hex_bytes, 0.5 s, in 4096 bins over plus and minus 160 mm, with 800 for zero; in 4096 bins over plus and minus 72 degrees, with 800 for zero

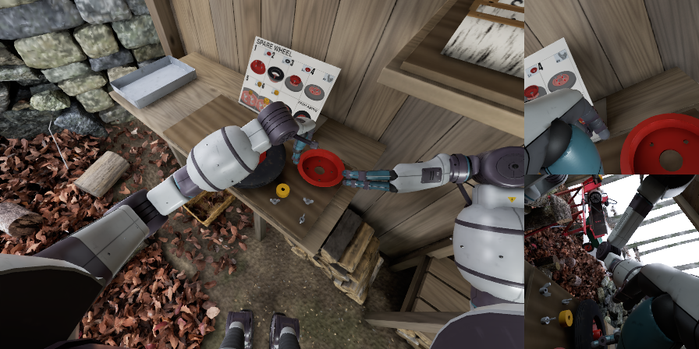R 293 477 315, -46 69 56, -89 -30 -35, 119, tips 21 -14 152, 30 130 154, 6 130 155. L 147 560 489, 14 99 4, -49 10 -86, 59, tips 21 -4 153, 21 -113 154, 9 -54 93. Base. Head 5 56. Camera 1528, 0 83 56, 100 0 0

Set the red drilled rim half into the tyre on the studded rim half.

800800800800800800000800800800800800800800800800AFB6E29DE75F77FA5180B800800800800800800800800800800800800800800
